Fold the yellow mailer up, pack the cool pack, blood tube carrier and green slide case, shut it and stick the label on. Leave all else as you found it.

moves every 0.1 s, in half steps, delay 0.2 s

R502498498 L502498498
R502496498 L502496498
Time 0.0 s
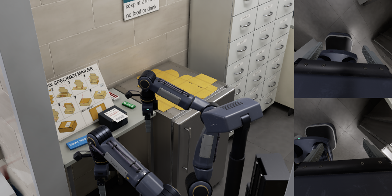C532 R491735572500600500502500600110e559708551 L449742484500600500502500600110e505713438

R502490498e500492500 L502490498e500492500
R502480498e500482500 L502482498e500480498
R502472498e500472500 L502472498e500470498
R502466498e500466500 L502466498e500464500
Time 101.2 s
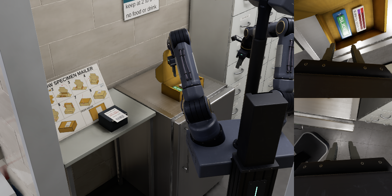C532 R628730707483597519550492586030e659642626 L538739701513599506596486526040e528651624

R524480502506470500500 L498466476510536490500
R516486500504482500500 L498468476510536492496
L500472478512536492500
L500476482514536492500
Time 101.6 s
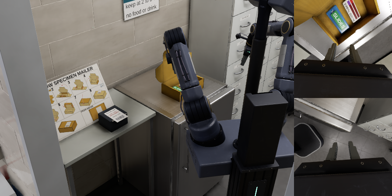C532 R634726708478596519529488595030e663643625 L538732696522597508598478497032e522648616

R500500498500500498500 L500478488514534492500
L502482490514534490500
R500500498500500500500 L504486492514534490500
L504488496516534492497
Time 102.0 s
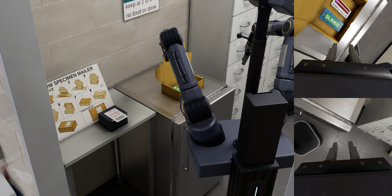C532 R634726708479596518528488595030e663643625 L538727693530595511592474470032e518647611

L504490498518534494500
L504492500518534494500
L504494502518532492500
L506498506520532492500
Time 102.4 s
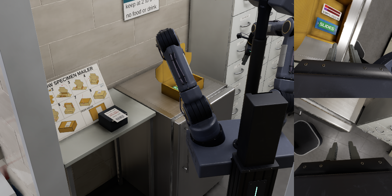C532 R634726708478596518528488595030e663643625 L538725692539591513579475444032e514647609

L506498506520532492500
R502498498 L506500506520532494500
L506500508520528494500
L504500504514518496500
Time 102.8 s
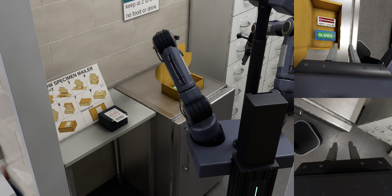C532 R634726708478596518528488595030e663643625 L539724694547587516561480424029e510650610

R500498498
hold
hold
B501498503
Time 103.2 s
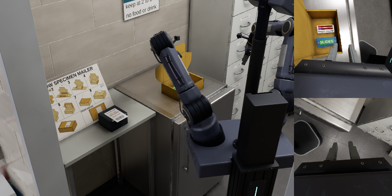C532 R634726708479596518528488595030e663643625 L540725695551584517552485416029e509651610

B504492511
B509483524
B514475537
B519468547
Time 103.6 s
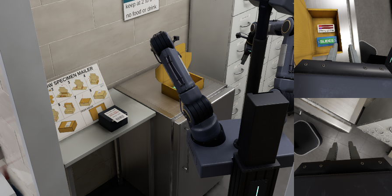C532 R631725711478596518524488596030e664643630 L538725694551584519555485418029e511651609

L502498500 B523461558
B526457565
B529453572
B531450575
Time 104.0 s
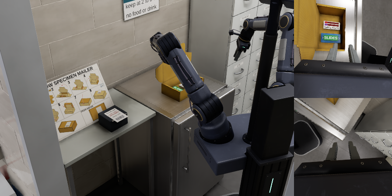C532 R621726727475596514508488599030e666643651 L532725695547584527568485428029e519651606

B532449577
B531451575
B529452572
B527455568
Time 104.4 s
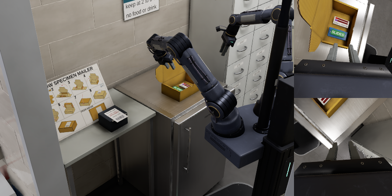C532 R603726745473596507486488598030e664643681 L524725694539584537583485446029e530651603

B525459562
B521465553
B516472542
B512480530
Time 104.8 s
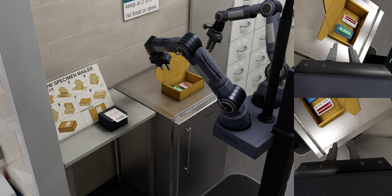C532 R585726756472596502467488594030e657643705 L517725691532584544591485462029e540651603

B507488518
hold
hold
hold
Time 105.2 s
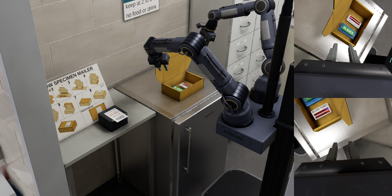C532 R579726759472596500462488592030e654643712 L515725690529584545593485468029e544651603

hold
hold
hold
hold
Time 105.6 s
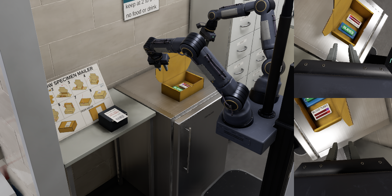C532 R579726758472596501462488592030e654643712 L514725689529584545593485467029e543651604

R482496500502486502500 L490496494508510504500
R462494503506472504500 L476494492516522508500
R452496503508468504500 L470500496518526508500
R452498503508466506500 L472504504520526510500
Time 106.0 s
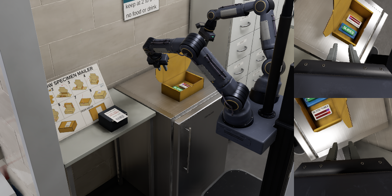C532 R575725759471596500453486587030e652644714 L512724688530582548591490460029e542652603

R454502501506468506500 L474508514520524510500
R460506499506470504500 L476510522518524510500
R476506498504482502500 L478516528518524512500
R492502498502492502500 L480518534520524512500
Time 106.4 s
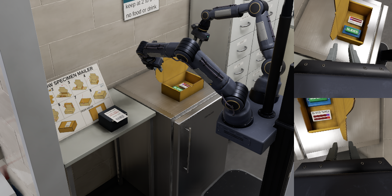C532 R565726759468595497434480573030e646648718 L506726691534578553582503443029e535658603

L485518538520524512500
L489518538518522512500
L494512524510512508500
L500502508504504504500
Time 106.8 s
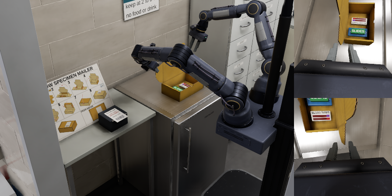C532 R564726759468595497432479570030e645648718 L502730699538573557569519430029e529667608

hold
hold
hold
L502500498
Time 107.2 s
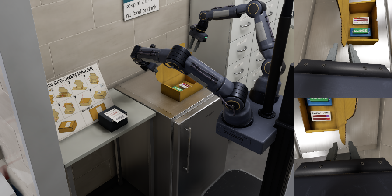C532 R564726759468595497432479570030e645648718 L502731700538573558568521429029e528668608

hold
R500498498 L502498498
hold
hold
hold
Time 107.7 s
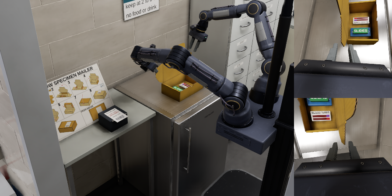C532 R563726759468595497432479570030e645648718 L502731700537573558568521430029e528668608

R488542498500502500500 L518532528
R476580494500502500470 L535560550500500500471
R490562490 L536548530
R512516482 L528512494
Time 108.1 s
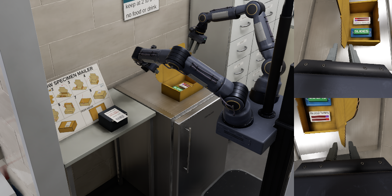C532 R561735758468595497432479571030e641651720 L505738706538573558568521429029e527670612

R522496478500500500500 L522494478500500500500
R516498484498500498500 L514498484498500498500
R508502492 L506502494
L502500498
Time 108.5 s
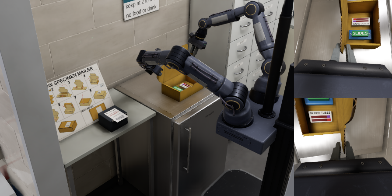C532 R563737755468595496432480571003e643650719 L509739704538573557568520429003e528668610

hold
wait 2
R506500494498516502505 L506500494502486498505
R508500490496532504500 L512502490504470496500
R510502486496538506500 L514502488504462494500
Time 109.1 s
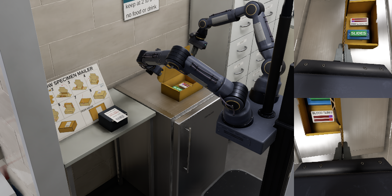C532 R563738755468595496433481572002e643649719 L509739704538573557569519430002e528667608

R510502486494538506500 L514502490504462494500
R508502486494538506500 L514502492504462494500
R508502486494538506500 L516502494504464494500
R506502484494538506500 L516502494504462494500
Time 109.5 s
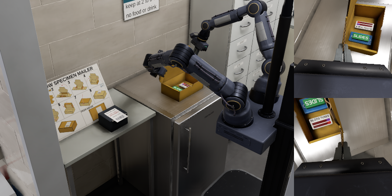C532 R565738752464593502456481588002e646646714 L512740702523569569586519453002e533661601

R506500484494538504500 L516502494504462494500
R504500484494538504500 L516502496504462494500
R502502484496538504500 L516502498504464494500
R502502484496538506500 L518500498504464494500
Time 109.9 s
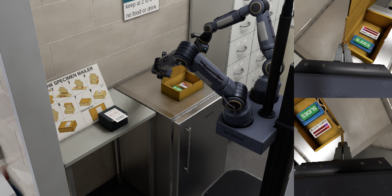C532 R566739749462592509484484597002e646643709 L515741701505566575597516480002e537657597

R500500484494536504500 L518500500504464494500
R500500484494536504500 L516500502504464494500
R498502484496538506500e477492462 L516500502506464496500
R498502484496536506500e473494460 L516500502506464496500
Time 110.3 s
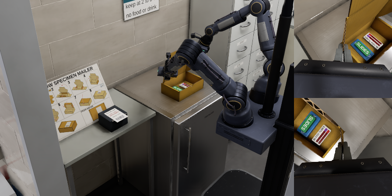C532 R566739746462591516513488598002e644641702 L518741701486563576599512509002e539654597

R496500484494536506500 L516500504506464494500e494504518
R496500484494538504500 L516500506506464494500e494506524
R494500486496538506500 L516500506506464496500e494508530
R494502484496536506500 L516500506508464496500e490510536
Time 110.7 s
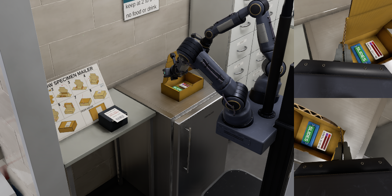C532 R565739743464590524540492591002e638639693 L521741701467561572593507537002e539654600

R496502484498536508500 L516502506508464496500e489514542
R498506484500534512500 L516504506512468500500
R500508482504530514500 L518508502516470504500
R504514482510522518500 L518512496518480510500
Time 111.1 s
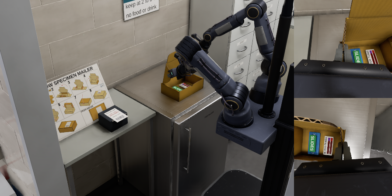C532 R564740740466589532564497576002e633639683 L524742702449559563579502561002e537657609

R510518480516512522500 L516518490522490518500
R516524480522504524500 L516522488526496522500
R516526482526500524500 L516524488526498524500
R514524486524500522500 L514522490524500522500
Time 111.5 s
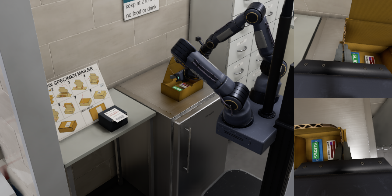C532 R565743736459579545575501566002e628641670 L527745701436543564570499571002e531667620

R512522488520500520500 L512520492520500520500
R510518492514500516500 L508514494514500516500
R508514494510500510500 L506510496510500512500
R504506496506500504500 L504504498506500506500
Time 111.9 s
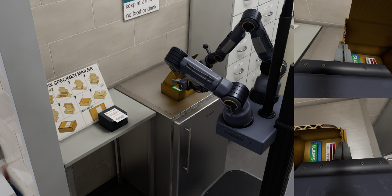C532 R568748734447563557575502567002e619647661 L529750699431521569570497571002e526681630

hold
R502500498500498500500
hold
hold
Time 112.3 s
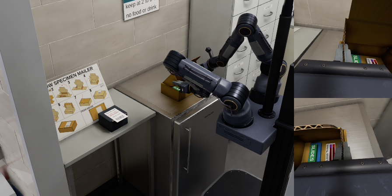C532 R568749733445559560575502567002e617649659 L530751699430516570570497571002e526684632

R502500498500500500524
hold
hold
hold
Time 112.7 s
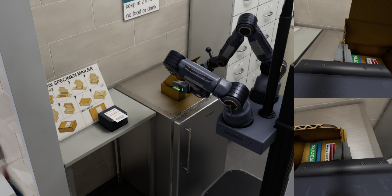C532 R568749733445559560574502567002e617649659 L530751699430516570570497571002e526684631

hold
R502500500
hold
hold
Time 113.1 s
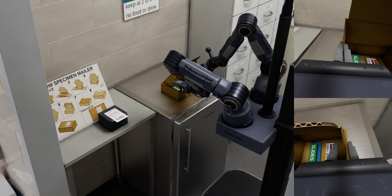C532 R568749733445559559574502567026e617649659 L530751699430516570570497571002e526683631

R506494496
R524474482500494496500
R544452467500488492500
R542454475498480486500
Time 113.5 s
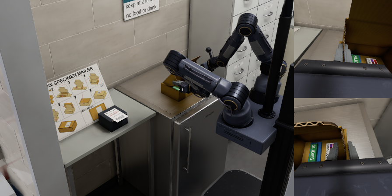C532 R570747732445559559573501568026e621647658 L530751699430516570570497571002e526683631

R532466492498474482500
R524476506500470480500
R520478508500470478500
R518478508500470478500
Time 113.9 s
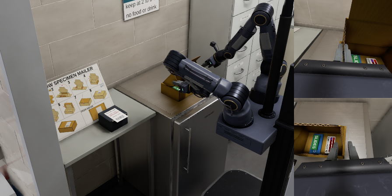C532 R577739729443567548559493580026e640636667 L530751699430516570570497571002e526683631

R516478508500470480500
R514478510500472480500
R510476510500472480528
R506472510500472478500
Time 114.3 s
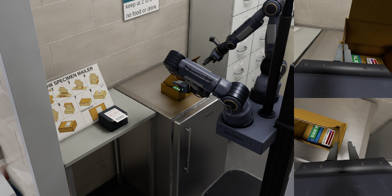C532 R580735731445576535538485591026e658633682 L530751699430516570570497571002e526683631

R502470512500470478500
R496468508500470480500
R492466508500470480500
R486464508500470480500
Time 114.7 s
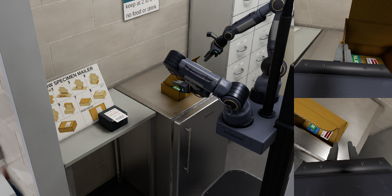C532 R581729734451584524515481597026e668634693 L530751699430516570570498571002e526683631

R480466506500470480500
R478464506500470478500
R476466504500472478500
R472468498500472480500
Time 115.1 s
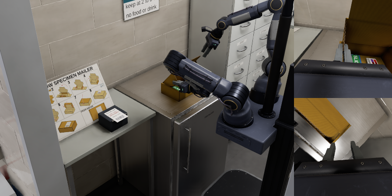C532 R576721736461591514489481598054e664635696 L530751699430516570570498571002e526683631

R466472490500470480500
R458480477498470480500
R446486465500470478500
R435494449500472478500
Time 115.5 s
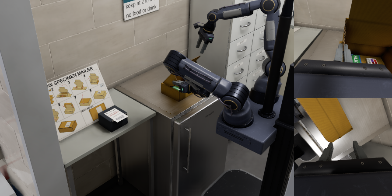C532 R569715734474596505465485593054e653637698 L530751699430516570570498571002e526683631

R427500437500470480500
R425502433500470480500
R425506433500472480500
R433518439500474482500
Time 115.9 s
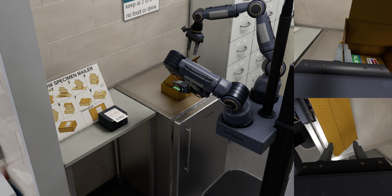C532 R554715721489599501444493582054e634642697 L530751699430516570570498571002e526683631

R445532449500478486500
R474540464500488492500
R502542478
R516542486
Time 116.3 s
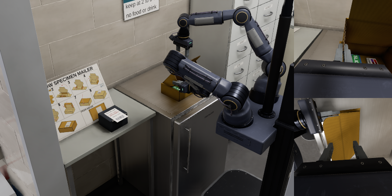C532 R542721710500600500431500573054e618650694 L530751699430516570570498571002e526683632

R518546486
R514552490
R508546498
R504530502
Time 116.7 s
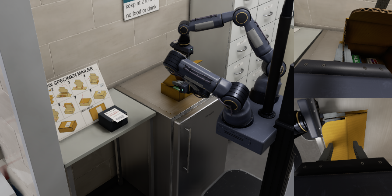C532 R545730707500600500431501573055e619650694 L530751699430515570570498571002e526684632

hold
hold
hold
L502498500500500500522
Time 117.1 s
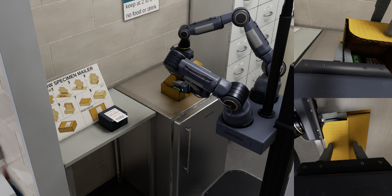C532 R545734707500600500431500573055e618650694 L530751699430516570570498571002e526684632

hold
hold
hold
hold
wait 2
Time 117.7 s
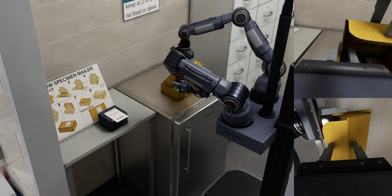C532 R545734707500600500431501573055e618650694 L530751699430516570570498571024e526684632

hold
L518494482498502500500e496502492
L545488449496506500500
L549484437492512500540
L525484450486522502540
L503488462480528502540
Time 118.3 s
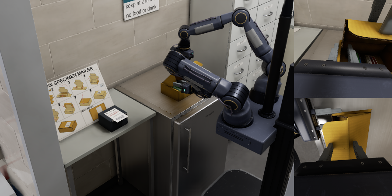C532 R545734707500600500431501573055e618650694 L536749692432517572573499569024e526682629

L492492470478530502540
L490492478480530500540
L486492478478532500540
L486494480478532500536
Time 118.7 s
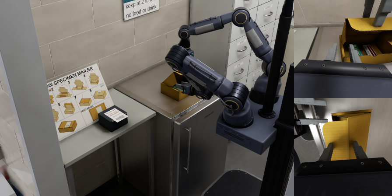C532 R545734707500600500431501573055e618650694 L536747685447527581585508552047e530665611

L486496482478532500500
L488498486478532500500
L488498490478530500500
L490500494478530500500
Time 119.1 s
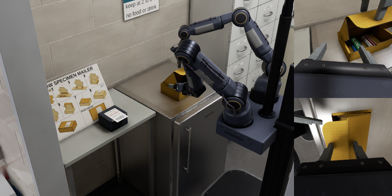C532 R545734707500600500431501573055e618650694 L533746681467540585594515529090e541653593

L490502498478532500500
L492504502480528500500
L494504502486520502500
L500504504490514500500
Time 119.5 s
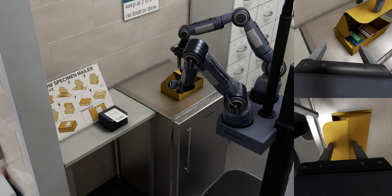C532 R545734707500600500431501573055e618650694 L530746680486554583598518504090e544652584

L500502506492512500500
L496500506494510502500
L496502506492512502500
L498504512488520500500
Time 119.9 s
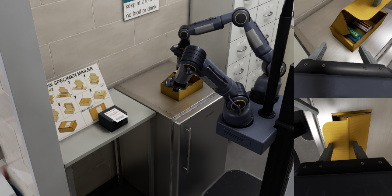C532 R545734707500600500431500573055e618650694 L528747681495560580598518493090e540657579

L498506518484524500500
L496510522480528500500
L494514524478530500500
L494514524478530502500
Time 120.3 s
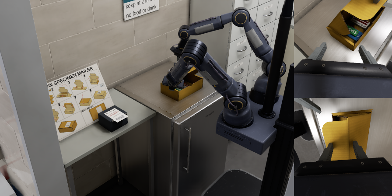C532 R545734707500600500431500573055e618650694 L527749684506567574596517476090e544650594

L494514524478530502500e505500580
L492512524478530502500e509504588
L492512526478530502500e511510592
L492514524478530502500e511518590
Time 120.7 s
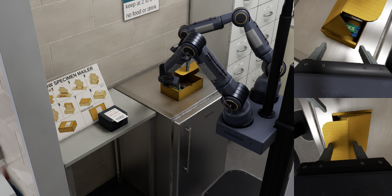C532 R545734707500600500431500573055e618650694 L525752689521578559587512453090e545650612

L494516526478530500500e511526592
L502534530482526500500e509534592
L514554534486520502500e509542592
L514544526492512502500e509532562
